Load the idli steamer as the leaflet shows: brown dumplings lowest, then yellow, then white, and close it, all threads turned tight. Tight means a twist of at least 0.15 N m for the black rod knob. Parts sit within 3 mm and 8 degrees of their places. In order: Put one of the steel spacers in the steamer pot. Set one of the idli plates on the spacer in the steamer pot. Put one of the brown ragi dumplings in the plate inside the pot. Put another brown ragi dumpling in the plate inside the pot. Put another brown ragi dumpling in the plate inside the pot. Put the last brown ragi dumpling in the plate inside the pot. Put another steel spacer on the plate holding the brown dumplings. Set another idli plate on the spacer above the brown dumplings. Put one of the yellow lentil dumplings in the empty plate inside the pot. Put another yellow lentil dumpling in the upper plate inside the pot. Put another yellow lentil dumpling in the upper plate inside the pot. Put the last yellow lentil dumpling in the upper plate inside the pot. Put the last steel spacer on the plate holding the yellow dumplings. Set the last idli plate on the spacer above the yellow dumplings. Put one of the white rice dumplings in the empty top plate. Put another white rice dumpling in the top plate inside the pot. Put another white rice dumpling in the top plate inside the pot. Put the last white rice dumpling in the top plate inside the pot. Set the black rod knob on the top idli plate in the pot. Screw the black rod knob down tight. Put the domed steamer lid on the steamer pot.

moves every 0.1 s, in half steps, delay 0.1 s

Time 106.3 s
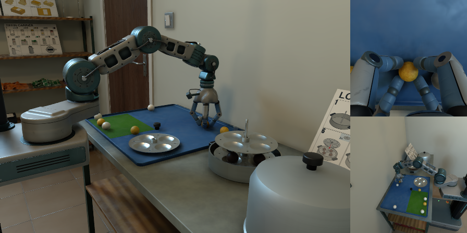C517 R532597549500600500516500599033t500474657i525500657m500526657r474500657e471508519

R506456462
R510450437
R515448421e491468460
R516448411e491470456
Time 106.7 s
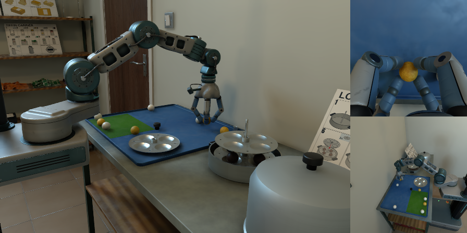C517 R534589541500600500516500599033t500474657i525500657m500526657r474500657e470502515

R514450409
R514450409
R516452409t500502499
R516452407
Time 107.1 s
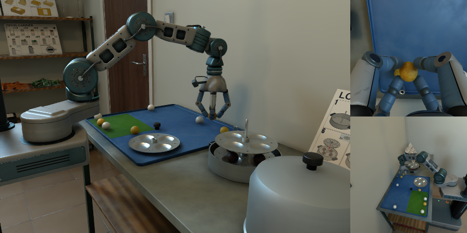C517 R537578522500600500516500599033t500474657i525500657m500526656r474500657e469496505

R516452407m500496499
R516454407t500502499
R516454407
R516456407m500497499
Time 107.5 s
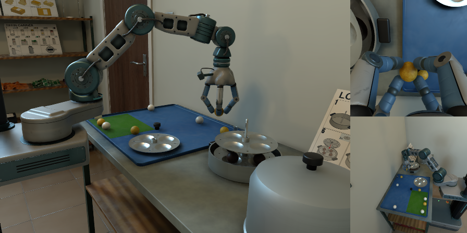C517 R540568503500600500516500599032t500475657i525500657m500526657r474500657e470491496

R516456407
R516458407e513502459
R514462415e513502461
R513472427t500502499i495500498r504500498e514500465
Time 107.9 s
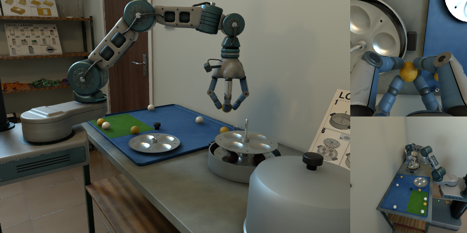C517 R544559483500600500516500599032t500475657i525500657m500525657r474500657e472489486

R510482441m500496499e512500471
R507494457
R504500476
hold
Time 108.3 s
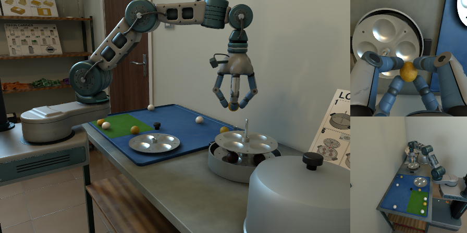C517 R546555470500600500516500599031t500475656i524500657m500525657r475500656e475489480

R500500498
Ri497500499m500498499r503500499
R500500500
R500504500t500501500
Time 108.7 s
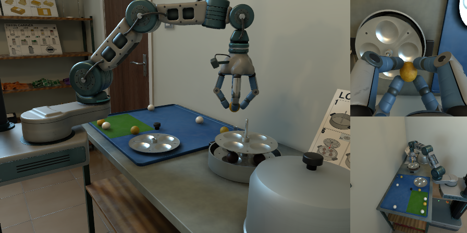C517 R546555469500600500516500599031t500475656i524500657m500525657r475500656e475489479

R498520500500500498500
R496542500
R498562500
R500574500
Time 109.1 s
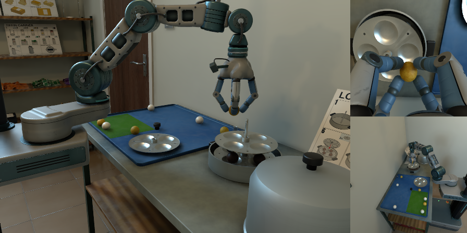C517 R546559469500600500516500599032t500475657i525500657m500525657r475500656e474490479

R500570500t500502499
R500558500i496499499m500497499
R500542498t500503499i495499498m500496499r504499499
R500530500t500502499i496499498m500497499r503499499
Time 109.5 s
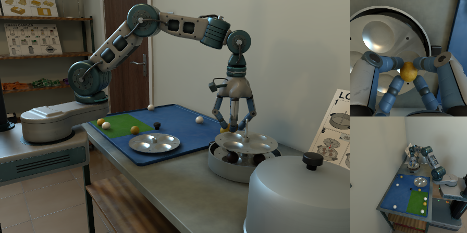C517 R546574469500600500516500599031t500475657i525500657m500525657r475500656e476493480

R500516500i496499498
Ri496499499r504499499
Ri496499499r504499499
hold
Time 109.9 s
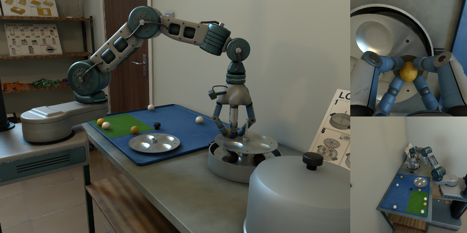C517 R546578469500600500516500599031t500475656i524500657m500525657r474500657e477494480

hold
Rt500501499i498500499m500498499r502500499
Rt500501500i501500500m500499500r499500500
Rt500498500i502500500m500502500r498500500
Rt500496500i504500500m500504500r496500500
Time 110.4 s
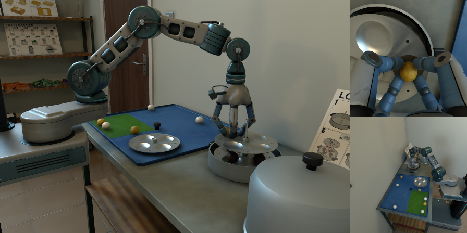C517 R546578469501600500516500599032t500475656i525500657m500525657r474500657e477494480

Rm500504500
Ri505500500r497500500
Rt500498501m500502500r498500500
Rt500498501m500502500r498500500
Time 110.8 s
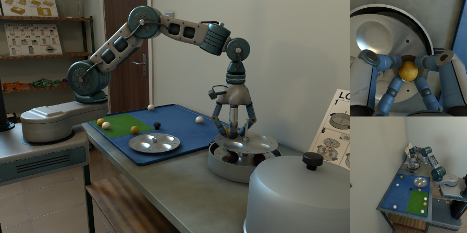C517 R546578469501600500516500599039t500471656i529500657m500529657r471500657e477494480

R500488502
R500466504
R501454522t500499500
R504458554
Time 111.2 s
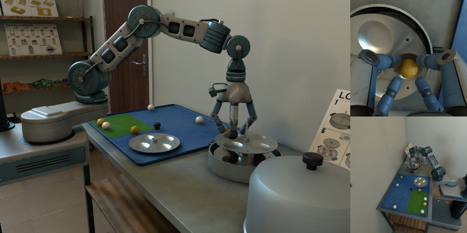C517 R546575469501600500516500599043t500469657i531500657m500531657r469500657e476493480

R507474584e498504538
R509490602e505512546
R509506604e507518548
R507514604e509522548
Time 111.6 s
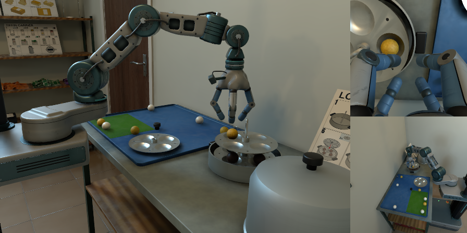C517 R547569484501600500516500599044t500469657i531500657m500531657r469500657e476493487

R507518604
R507520604
R508526600
R508532596
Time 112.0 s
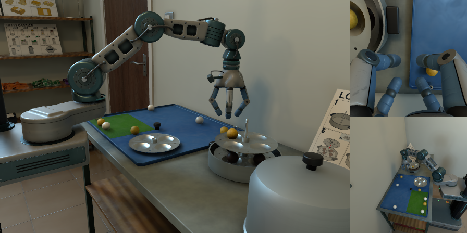C517 R549572506500600500516500599044t500469657i531500657m500531657r469500657e478498497

R507536584502498500500
R506538568
R505538548
R502534528500500500500
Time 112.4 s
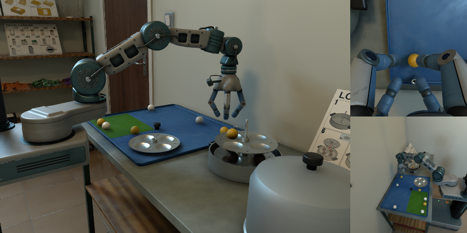C517 R550579524500600500516500599044t500469657i531500657m500531657r469500657e481505505

R501524512
R502512502
hold
hold
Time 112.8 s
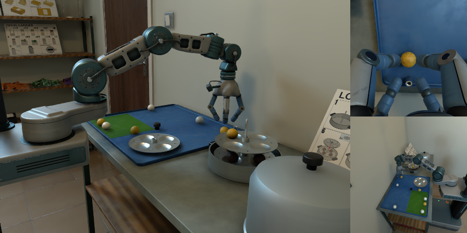C517 R550585528500600500516500599044t500469657i531500657m500531657r469500657e483508507

hold
R498516500
R498534498
R500546498
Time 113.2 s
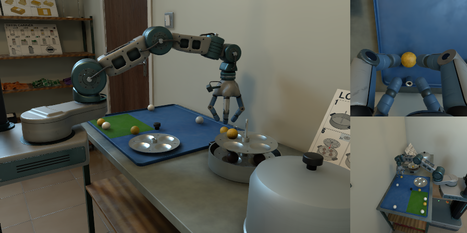C517 R550586528500600500516500599044t500469657i531500657m500531657r469500657e483508507

R500546500
R500538500
R500526500
R500512500
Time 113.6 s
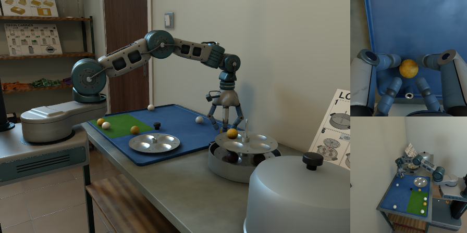C517 R550595528500600500516500599044t500469657i531500657m500531657r469500657e484511507

hold
hold
hold
Rt500504500i495500500m500496500r504500500
hold
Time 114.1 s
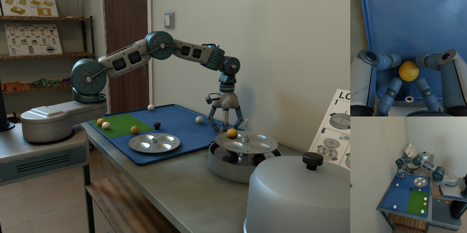C517 R550597528500600500516500599044t500469657i531500657m500531657r469500657e484512507

Rt500504500
Rt500504500i495500500m500496500r504500500
Rt500504500i495500500m500496500r504500500
Rt500504500i499500500m500499500
Rt500501499i496500498m500497499r503500499
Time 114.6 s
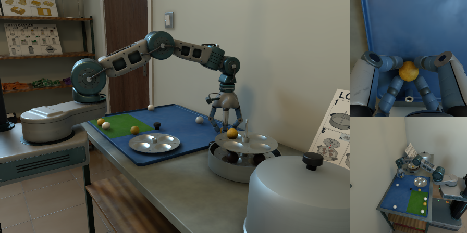C517 R550597528500600500516500599034t500474658i526500658m500527658r473500657e484512507

Rt500503498i493500496m500494497r505500497
Rt500502499i494500498m500495498r504500498
Rt500502499i496500498m500496498
R500496498r503500499
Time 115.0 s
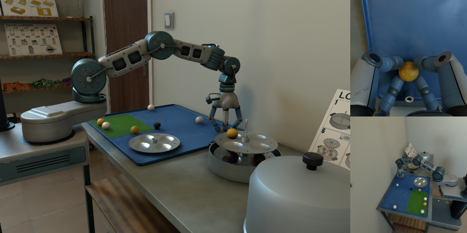C517 R550597528500600500516500599033t500474657i525500657m500526657r474500657e484512507

R501480488m500497499
R504462474e493482486
R509448449502500500500e492478472
R509444427
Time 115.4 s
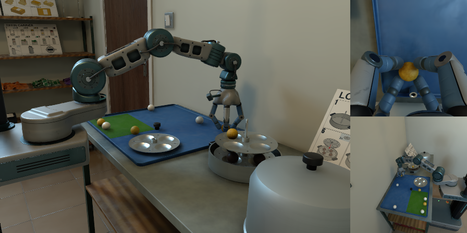C517 R551591524500600500516500599033t500475657i525500657m500526657r474500657e483510506

R512442411500500498500
R514444407500498498500
R514446407500498498500
R514446405500500498500i496500499m500496499r504500499
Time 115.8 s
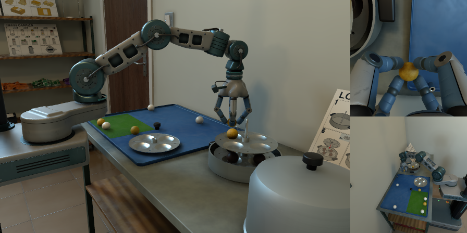C517 R554580506502600501515499599032t500475657i525500657m500526657r474500657e482503497

R514446405500500498500
R514446405500500498500
R514448405500500498500m500496498
R514448405500500498500
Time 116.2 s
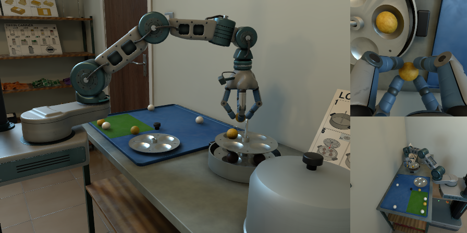C517 R557568486504600501515499599032t500475657i525500657m500526657r474500657e482498486

R514450405500498496500
R514452405e511500447
R514456405500500498500
R514462405498500498500t500502499i496500498r504500498
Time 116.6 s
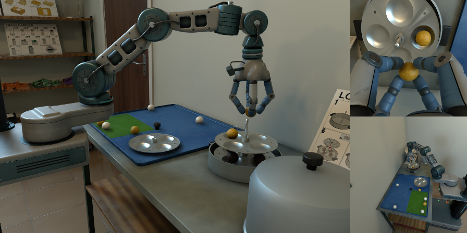C517 R560558466506600501514498599032t500475657i525500657m500526657r475500657e484496475

R512474413498500496500
R509486427
R507502449
R506516470i497500499m500497499r503500499
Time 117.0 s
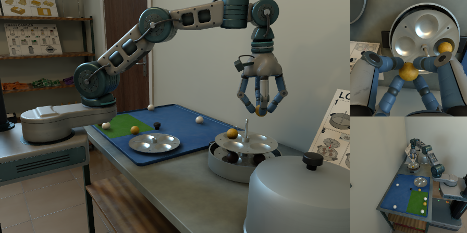C517 R562553449508600500514499599032t500475656i524500657m500525656r475500657e487496464

R503514490t500501500r502500499
hold
hold
hold
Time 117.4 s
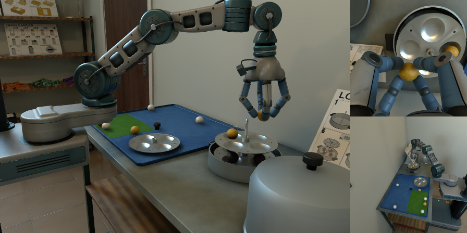C517 R563555446508600500514499599032t500475657i525500657m500525657r475500657e488497462

hold
R500520498500500502500
R500542498
R502562500500500506500r503500499
R500570502499500510500
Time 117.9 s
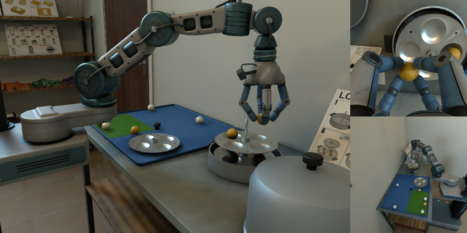C517 R563560446507600500514499599032t500475657i525500657m500525657r475500657e488499463

R502570500499500510500t500502499r504500499
R502560500501500508500m500496499
R500544500i496500499r504500498e510522499
R500530500e500516504
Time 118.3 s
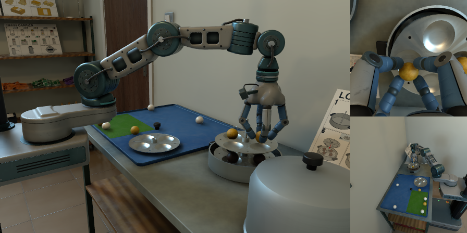C517 R563574446500600500514500599032t500475657i525500657m500526657r475500657e493506463

R498514502t500501500i497500499m500497499r502500499
hold
R500500498
hold
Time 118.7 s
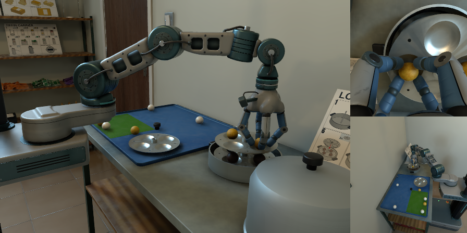C517 R563578446500600500514500599032t500475657i525500657m500525657r475500656e493508464

hold
Rt500501500i499500500m500499500r501500500
Rt500499500i499500500m500499500r501500500
Rt500498500i502500500m500502500r498500500
Rt500495500i504500500m500504500r496500500
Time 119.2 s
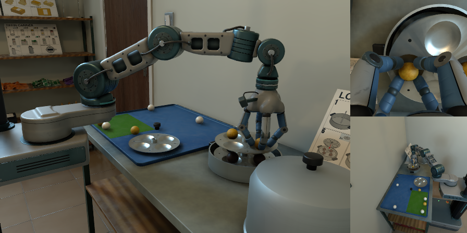C517 R563578446500600500514500599032t500475657i525500657m500526657r474500657e493508464

Rt500496500
Ri504500500r498500500
Ri503500500m500502500r498500500
Rt500499500m500502500
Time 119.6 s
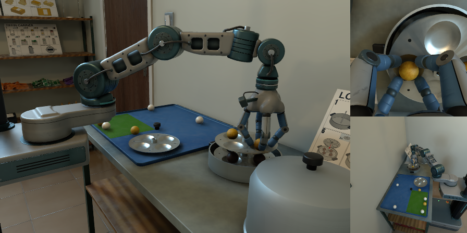C517 R563578446500600500514500599041t500470657i529500657m500530657r471500657e493508464

R500486500500500498500
R500464502500500496500i501500500
R495436508499500492500r499500500
R487416517499500490500
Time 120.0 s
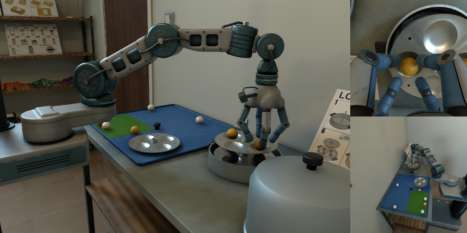C517 R563573446502600500514500599043t500469657i531500657m500531657r469500657e492506464

R474414536
R460430559
R451456577500500506500
R444482590501500510500e458482561
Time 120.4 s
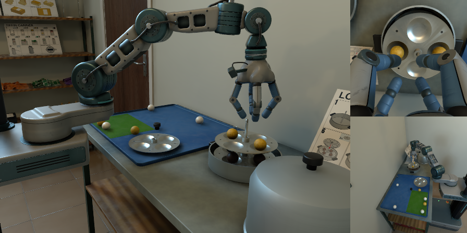C517 R557557455506600500514499599043t500469657i531500657m500531657r469500657e484496469

R442504592501500510500e456488563
R438518590501500508500e450482559
R435520586
R431522583
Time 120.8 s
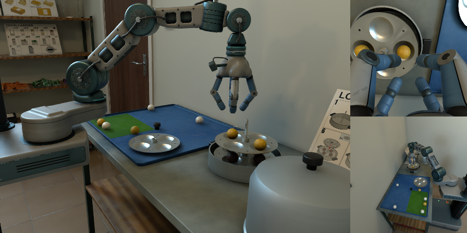C517 R544558475500600500514500599043t500469657i531500657m500531657r469500657e474492482

R425522579
R419522575
R416522570
R414520566
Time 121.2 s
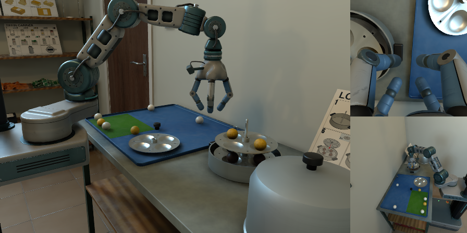C517 R528563491500600500514500599043t500469657i531500657m500531657r469500657e459486492

R410518562
R408518558
R405518554
R403518552e419486519
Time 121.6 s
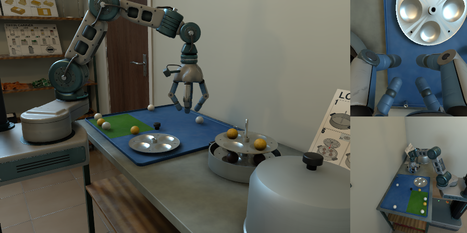C517 R508567504500600500514500599043t500469657i531500657m500531657r469500657e442480498

R403518550
R401518549
R403520546
R403522546
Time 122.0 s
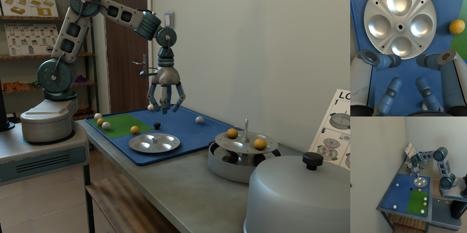C517 R488571514500600500514500599043t500469657i531500657m500531657r469500657e425477501

R403524546
R405528544
R414532540
R430536533
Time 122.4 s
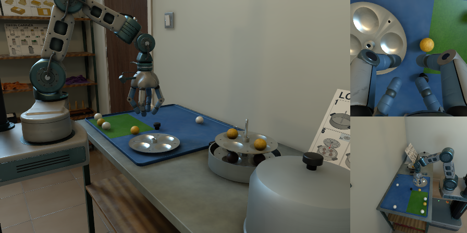C517 R467577523500600500514500599043t500469657i531500657m500531657r469500657e411475502

R449536523
R469534514
R484526507500498500500
hold
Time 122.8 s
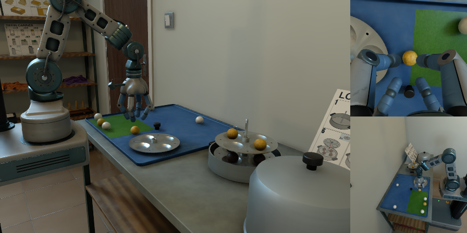C517 R458584528500600500514500599043t500469657i531500657m500531657r469500657e406475503

hold
hold
R500500500
R500502500
R500518500
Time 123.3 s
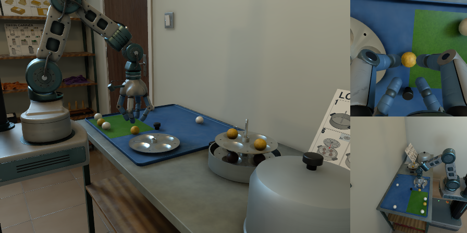C517 R458585528500600500513500599043t500469657i531500657m500531657r469500657e406475504

R500534500
R500544500
R500544500e519518511
R500538500
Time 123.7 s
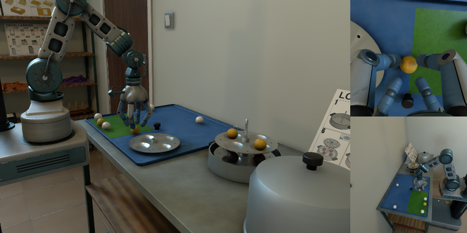C517 R458592528500600500513500599043t500469657i531500657m500531657r469500657e410476505

R498526500
R500514500500502500500
hold
hold
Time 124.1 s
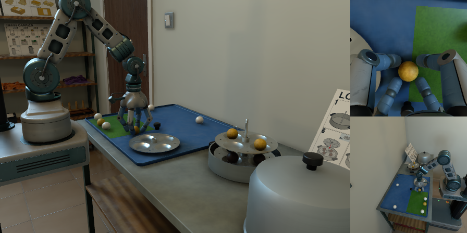C517 R457597528500600500514500599043t500469657i531500657m500531657r469500657e413479507

hold
Rt500504500i495500500m500496500r504500500
hold
Rt500504500i495500500m500496500
Rt500504500i495500500m500496500r504500500
Rt500504500i495500500m500496500
